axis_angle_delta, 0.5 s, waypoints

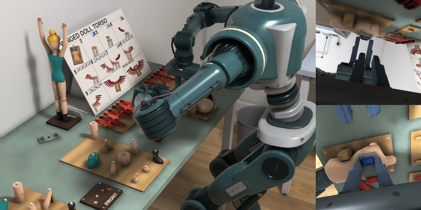R 297 11 74, 0 -2 -100, 100 -1 0, 27. L 308 102 112, 2 -93 -36, 100 2 0, 15. Base. Camera -338 1396 909, 41 -76 -50, -88 -47 1

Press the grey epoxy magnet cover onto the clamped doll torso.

right position: 0.0 -0.1 1.2; rotation: 0.06 0.02 -1.00 0.3
left position: 5.9 5.5 -1.3; rotation: 0.69 0.08 0.71 14.3; gripper: 7.7
base: 0.0 0.0 0.0
